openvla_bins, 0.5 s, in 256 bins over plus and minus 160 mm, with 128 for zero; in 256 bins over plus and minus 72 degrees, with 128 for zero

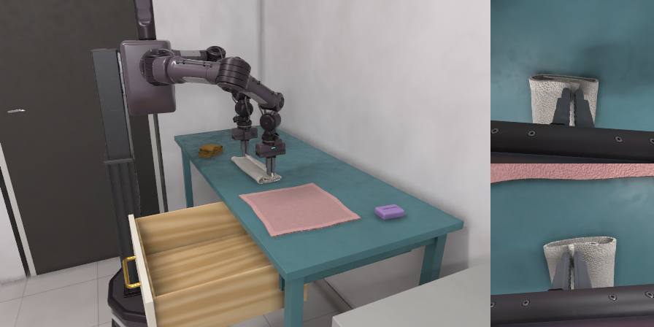R 101 33 1424, 3 94 34, -93 15 -33, 4. L -1 -48 1652, 2 94 34, 93 -15 34, 5. Base. Camera 1383, -3 -94 -35

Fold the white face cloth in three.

128 129 128 128 128 128 93 128 129 128 128 128 128 93 128 128 128
